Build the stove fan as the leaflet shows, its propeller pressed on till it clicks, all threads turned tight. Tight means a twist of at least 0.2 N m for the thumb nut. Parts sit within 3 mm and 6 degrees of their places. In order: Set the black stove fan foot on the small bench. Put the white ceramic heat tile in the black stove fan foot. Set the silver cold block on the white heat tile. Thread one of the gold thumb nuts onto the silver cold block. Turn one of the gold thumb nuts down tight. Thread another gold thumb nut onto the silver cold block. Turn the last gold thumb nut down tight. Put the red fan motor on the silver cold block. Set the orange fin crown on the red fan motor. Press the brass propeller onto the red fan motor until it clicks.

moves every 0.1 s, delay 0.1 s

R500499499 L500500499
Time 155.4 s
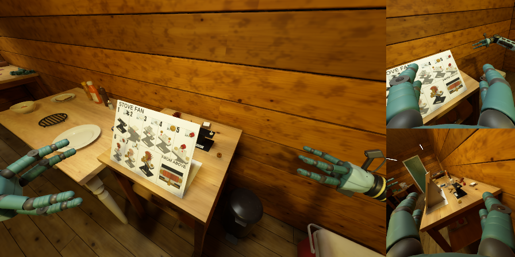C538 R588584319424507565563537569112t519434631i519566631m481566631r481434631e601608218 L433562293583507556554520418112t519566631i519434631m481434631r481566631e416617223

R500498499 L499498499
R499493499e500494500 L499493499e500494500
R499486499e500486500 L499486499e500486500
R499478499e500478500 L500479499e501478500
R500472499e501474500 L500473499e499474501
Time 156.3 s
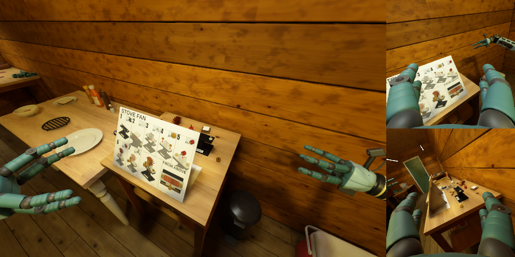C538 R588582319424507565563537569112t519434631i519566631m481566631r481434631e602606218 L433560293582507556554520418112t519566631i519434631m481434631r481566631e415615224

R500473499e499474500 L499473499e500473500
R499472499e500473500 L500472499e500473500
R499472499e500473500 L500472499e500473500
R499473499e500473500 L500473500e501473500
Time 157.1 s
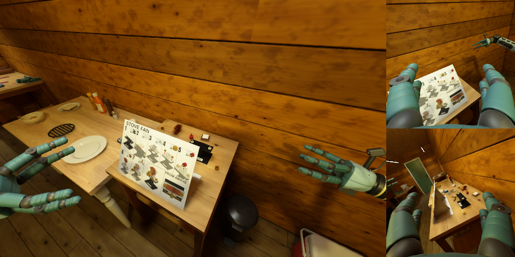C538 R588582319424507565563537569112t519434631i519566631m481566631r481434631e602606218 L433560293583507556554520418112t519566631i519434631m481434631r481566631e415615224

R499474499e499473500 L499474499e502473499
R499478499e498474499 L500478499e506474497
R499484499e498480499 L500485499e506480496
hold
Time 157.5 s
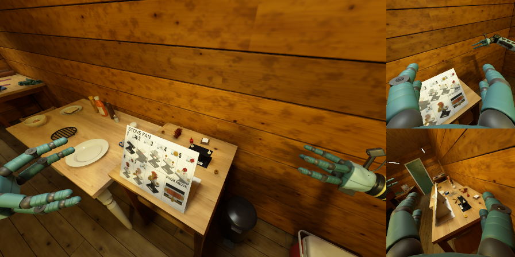C538 R588584319424507565563537569112t519434631i519566631m481566631r481434631e601608218 L433561293583507556554520418112t519566631i519434631m481434631r481566631e416617224

hold
hold
hold
B501503497
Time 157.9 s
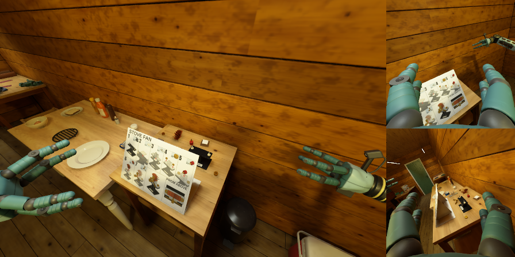C538 R588584319424507565563537569112t519434631i519566631m481566631r481434631e601608217 L433562293583507556554520418112t519566631i519434631m481434631r481566631e416617223

B502509489
R499499500 B505517478
L496500500 B507525468
B510533458
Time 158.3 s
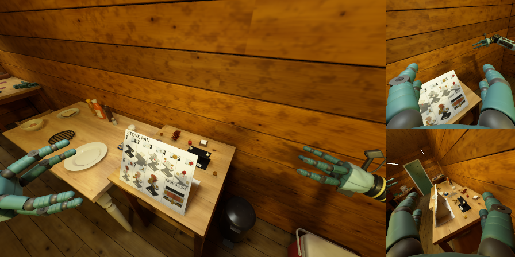C538 R588584319424507565562537569112t519434631i519566631m481566631r481434631e598608217 L433561293582507556554520418112t519566631i519434631m481434631r481566631e413617225

B512540449
B515546440
B517551434
B519556427
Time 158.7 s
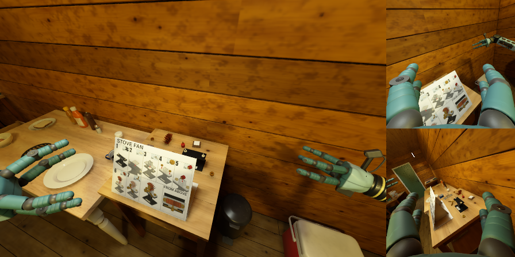C538 R588584319424507565563537569112t519434631i519566631m481566631r481434631e601608218 L433561293582507556554520418112t519566631i519434631m481434631r481566631e416617224

B521560422
B522562419
B522564417
B522565416
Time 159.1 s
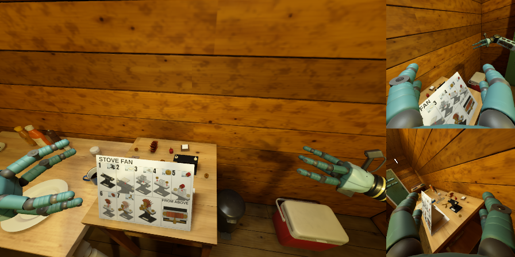C538 R588584319424507565563536569112t519434631i519566631m481566631r481434631e598608216 L433561293582507556554520418112t519566631i519434631m481434631r481566631e413617227

B523565416
B522563418
B521560421
B520557425
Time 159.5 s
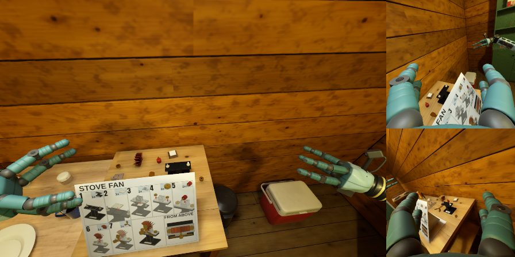C538 R588584319424507565563536569112t519434631i519566631m481566631r481434631e599608216 L433562293583507556554520418112t519566631i519434631m481434631r481566631e414617227

B518553431
B516547438
B513541447
B511535455
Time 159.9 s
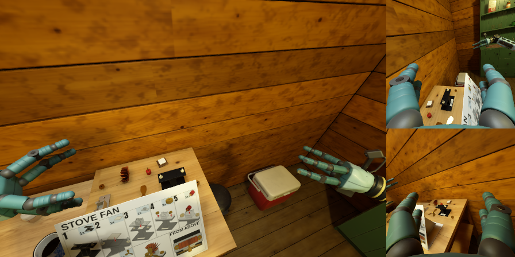C538 R588584319424507565563536569112t519434631i519566631m481566631r481434631e602608217 L433562293583507556554519418112t519566631i519434631m481434631r481566631e417617223

B508528465
B506520474
B503511485
hold
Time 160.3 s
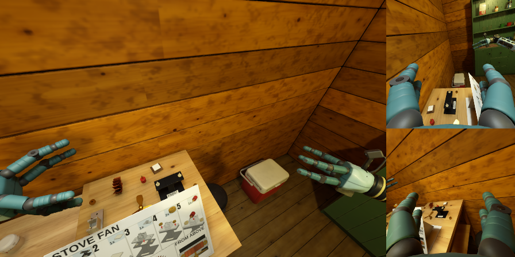C538 R589584319424507565563536569112t519434631i519566631m481566631r481434631e602608217 L433562293583507556554519418112t519566631i519434631m481434631r481566631e417617223

hold
hold
hold
hold
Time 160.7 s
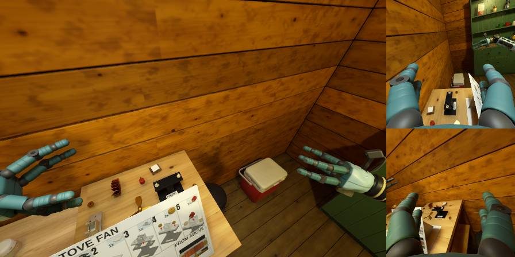C538 R588584319424507565563537569112t519434631i519566631m481566631r481434631e600608218 L433561293582507556554520418112t519566631i519434631m481434631r481566631e416617224

hold
hold
hold
hold
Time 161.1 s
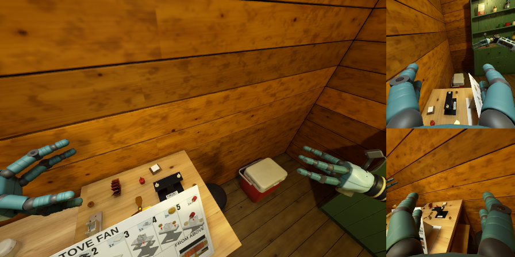C538 R588584319424507565563537569112t519434631i519566631m481566631r481434631e601608218 L433562293583507556554520418112t519566631i519434631m481434631r481566631e416617223

L500499499494500496500t500490500i500510500m500510500r500490500
L500498501487501491500t500488500i500512500m500512500r500488500
L502500503478502486500t500489500i500512500m500512500r500488500
L504503506472502483500t500489500i500511500m500511500r500489500
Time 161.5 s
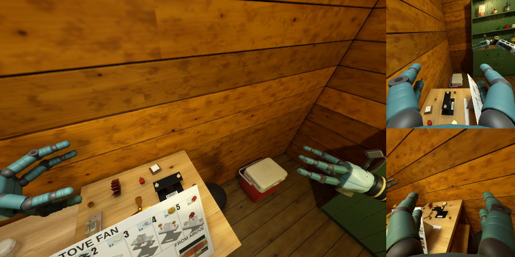C538 R588584319424507565563537569112t519434631i519566631m481566631r481434631e601608218 L433561293583507555554509417097t519556631i519443631m481443631r481557631e414616222

L506508508468502482500t500489500i500511500m500511500r500489500
L507512510466502482500t500489500i500511500m500511500r500489500
L509516512465502484500t500496500i500507500m500507500r500493500
L510518514465502485500t500483498i500527497m500527497r500473497e481486491
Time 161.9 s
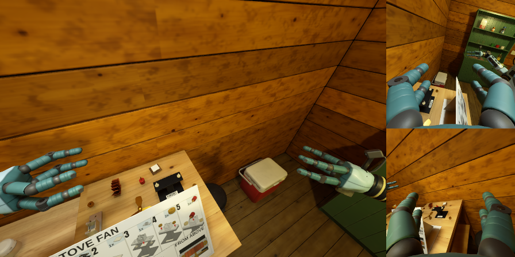C538 R588584319424507565563537569112t519434631i519566631m481566631r481434631e601608218 L436565297587510549549463421071t519543631i519456631m481456631r481544631e409612219

L511521515464502487500t500496500i500506500m500506500r500494500e478484493
L511523516464502488500t500482497i500526495m500526495r500474495e476483496
L512526517463501490500t500507500i500490500m500490500r500510500
L513527518462501492500
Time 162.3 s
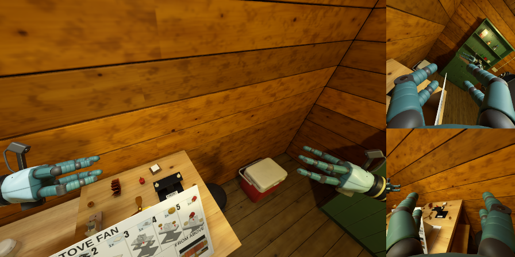C538 R588584319424507565563537569112t519434631i519566631m481566631r481434631e601608218 L440572302590516541538427443040t519530630i519474630m481474630r481526630e401607218

L514529519462500494500t500511501
L514530520462499495500
L515531521462498497500
L515531521462497499500
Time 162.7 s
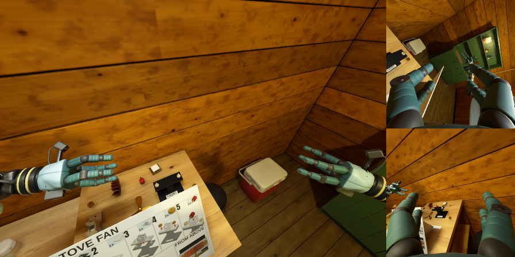C538 R588584319424507565563537569112t519434631i519566631m481566631r481434631e601608218 L444581308591524532533409476066t519541631i519460631m481460631r481540631e392600222

L516532521462496502500
L516533521462495504500
L516533521462494506500
L516533522463492507500
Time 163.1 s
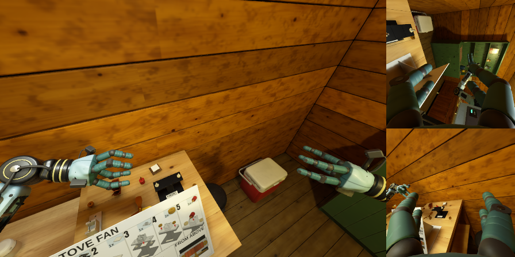C538 R588584319424507565563537569112t519434631i519566631m481566631r481434631e601608218 L451594316590540520535409524066t519541631i519459631m481459631r481541631e382590233

L517533522464490509500
L516534522465488512500
L514534522466487514500
L513533522468485516500
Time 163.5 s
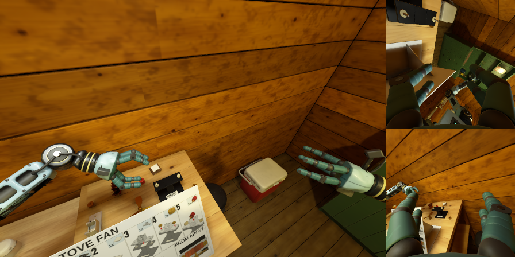C538 R588584319424507565563537569112t519434631i519566631m481566631r481434631e601608217 L456604322584554511538429558066t519541631i519459631m481459631r481541631e378577249

L515532521470483517500
L517532521471482519500
L517532520473480520500
L517531520475479521500
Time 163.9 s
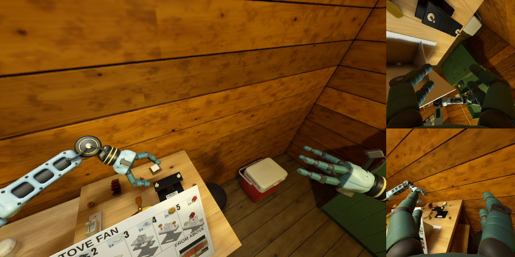C538 R588584319424507565563537569112t519434631i519566631m481566631r481434631e601608217 L461616329570571503535462586066t519541631i519459631m481459631r481541631e385584263

L516529519478477522500
L515528518481476524500
L514527516484474524500
L514526514486473525500
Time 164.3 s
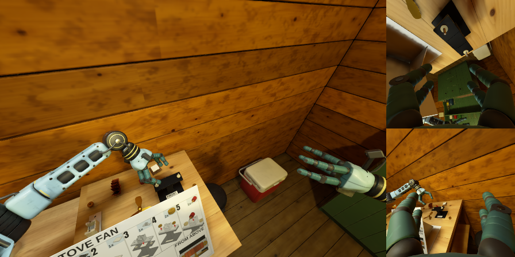C538 R588584318424507565563537569112t519434631i519566631m481566631r481434631e601608217 L465627336550587497517494598066t519541631i519459631m481459631r481541631e396588276

L513524513489472525500
L511521512492471525500
L509518509495471524500
L507514506498473523500
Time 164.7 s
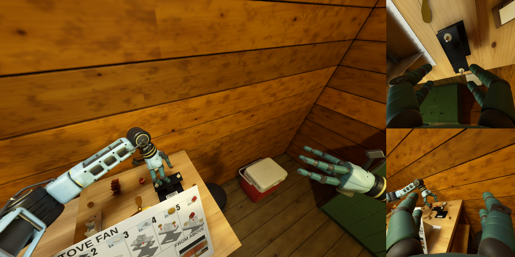C538 R588584318424507565563537569112t519434631i519566631m481566631r481434631e601608217 L469635340524597497484507598066t519541631i519459631m481459631r481541631e407589285

L505510504500477520500
L503506502501482516500
L501503500501488510500
L500501499
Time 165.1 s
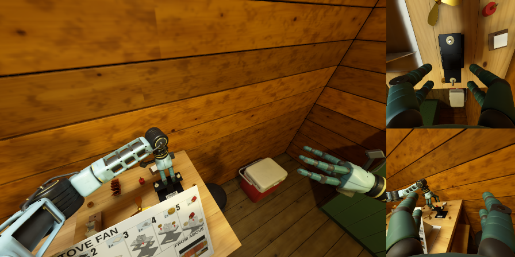C538 R588584318424507565563537569112t519434631i519566631m481566631r481434631e600608217 L470639342502600500458501591066t519541631i519459631m481459631r481541631e414589289

hold
hold
hold
hold
hold
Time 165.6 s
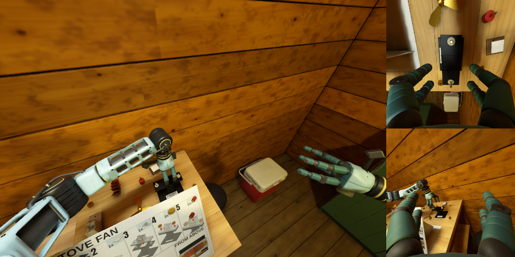C538 R588584318424507565563537569112t519434631i519566631m481566631r481434631e601608217 L470639342500600500455500590066t519541631i519459631m481459631r481541631e414589290

L499499498
hold
hold
L499500498
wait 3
L497511499
L495522500
L495531500
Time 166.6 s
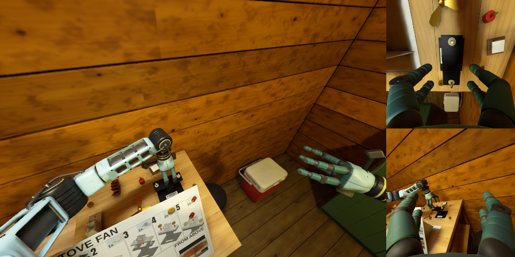C538 R588584318424507565563537569112t519434631i519566631m481566631r481434631e601608217 L470641342500600500455500590066t519541631i519459631m481459631r481541631e414590289

L496532500
L497531499
L498528499
L499522498
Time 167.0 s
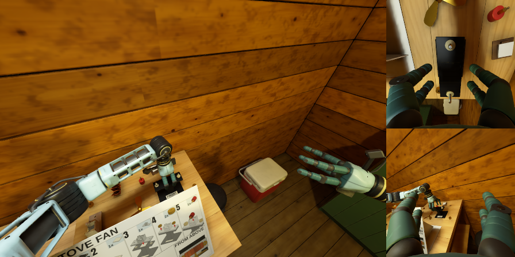C538 R588584318424507565563537569112t519434631i519566631m481566631r481434631e601608217 L469652342500600500455500590066t519541631i519459631m481459631r481541631e415593287

L499515499
hold
L499503499
hold
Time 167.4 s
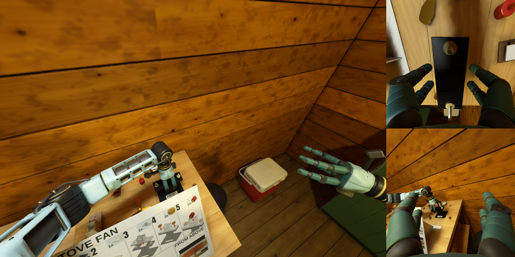C538 R588584318424507565563537569112t519434631i519566631m481566631r481434631e601608217 L469657342500600500456500590066t519541631i519459631m481459631r481541631e416594287

hold
hold
Lt500488500i500512500m500512500r500488500
hold
Lt500488500i500512500m500512500r500488500
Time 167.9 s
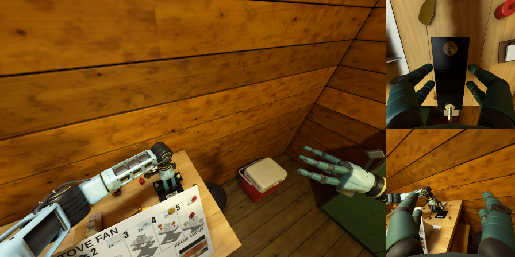C538 R588584318424507565563537569112t519434631i519566631m481566631r481434631e601608217 L469657342500600500455500590051t519533631i519466631m481466631r481534631e416594287

Lt500489500i500512500m500512500r500488500
Lt500491498i500513497m500513497r500487497
Lt500480493i500531488m500531488r500470488
Lt500469485i500546474m500546474r500455474
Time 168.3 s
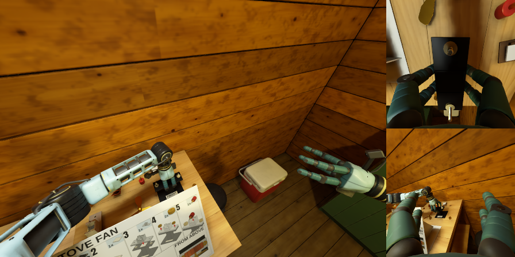C538 R588584318424507565563537569112t519434631i519566631m481566631r481434631e601608217 L469657342500600500455500590036t519525630i519473631m481474631r481526630e416594287

Lt500467484i500548470m500548470r500453471
Lt500469485
Lr500455472
hold
hold
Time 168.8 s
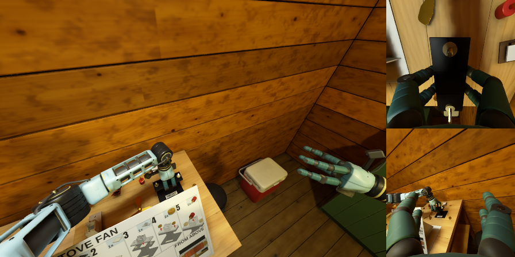C538 R588584318424507565563537569112t519434631i519566631m481566631r481434631e601608217 L469657342500600500455500590032t519523629i519475630m481475630r481524630e416594286

hold
hold
L500497499
L500496499
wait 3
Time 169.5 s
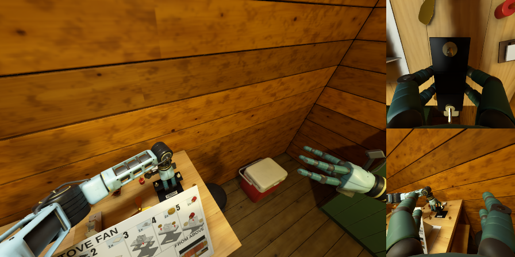C538 R588584318424507565563537569112t519434631i519566631m481566631r481434631e601608217 L469657342500600500455500590032t519523629i519475630m481475630r481524630e416594287

L499497499
L499496499
L499493499
L499490498
L499486498
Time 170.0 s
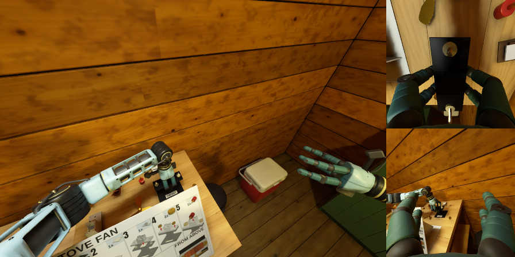C538 R588584318424507565563537569112t519434631i519566631m481566631r481434631e601608217 L469656342500600500455500590032t519523629i519475630m481475630r481524630e415594287

L499481499
L500481499
L500484499e501499501
L500490499
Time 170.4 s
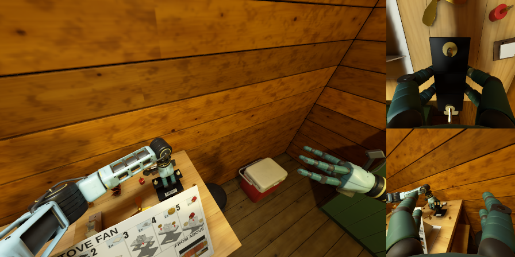C538 R588584318424507565563537569112t519434631i519566631m481566631r481434631e601608217 L469650342500600500455500590032t519523629i519475630m481475630r481524630e415592287

hold
hold
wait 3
L499499498
hold
